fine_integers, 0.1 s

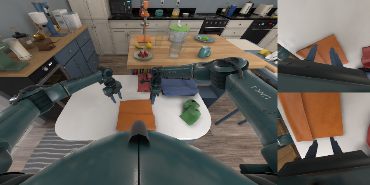R 495 -91 875, -27 10 -96, 96 3 -27, 42. L 497 149 884, -15 -17 -97, 76 -65 0, 42. Base. Head 0 49. Camera 107 0 1400, 66 0 -75, 0 -100 0
49471,-9092,87478,-20093,-20489,1798,4230,49735,14885,88407,27562,12599,-3123,4154,0,0,0,10,8516

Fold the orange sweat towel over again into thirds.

50341,-8880,87023,-20562,-20792,1429,4230,50380,14479,87651,26752,14614,-2554,4154,0,2,0,13,8510
